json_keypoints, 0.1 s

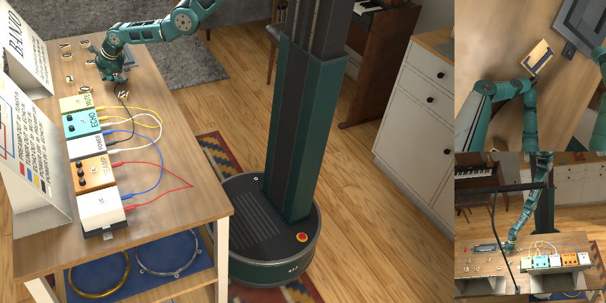R 431 -425 837, -24 -39 -89, -97 12 21, 57, tips 0 -8 148, 78 45 148, -10 6 150. Base. Camera 675 926 1668, -35 -65 -68, -89 46 1
{"arm": {"points": [459.6, -378.2, 943.5, 467.9, -429.4, 828.6, 393.5, -420.3, 844.8], "thumb": [0.0, -8.0, 148.2], "index": [78.4, 45.3, 148.0], "middle": [-9.8, 5.7, 149.8]}, "base": [0.0, 0.0, 0.000]}

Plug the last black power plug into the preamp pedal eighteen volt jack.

{"arm": {"points": [465.2, -365.5, 947.8, 482.0, -417.0, 830.7, 389.7, -406.0, 851.3], "thumb": [0.0, 15.8, 131.1], "index": [81.5, 46.9, 146.1], "middle": [24.2, -14.3, 117.8]}, "base": [0.2, 0.0, 0.000]}
